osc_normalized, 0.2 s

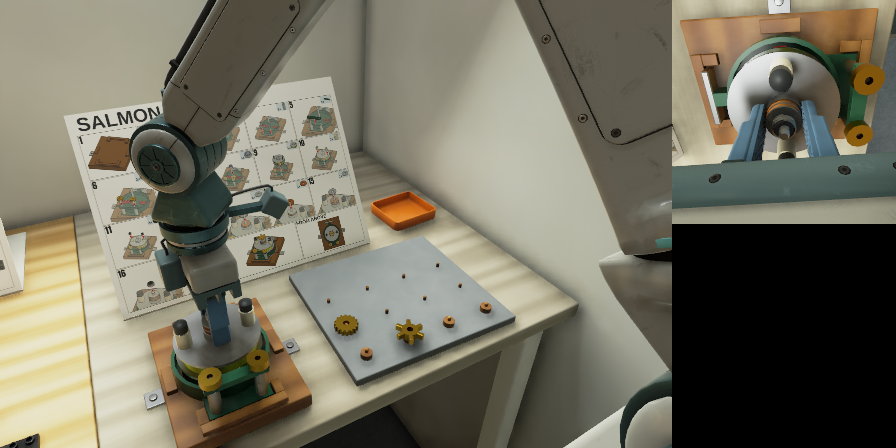R 485 182 867, -1 0 -100, -100 -1 1, 32. Base. Camera 53 256 1268, 74 -41 -53, -49 -87 -1

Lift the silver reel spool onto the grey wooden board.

[0.000, -0.001, 0.141, 0.000, 0.000, 0.000, 0.61, 0.000, 0.000, 0.000]
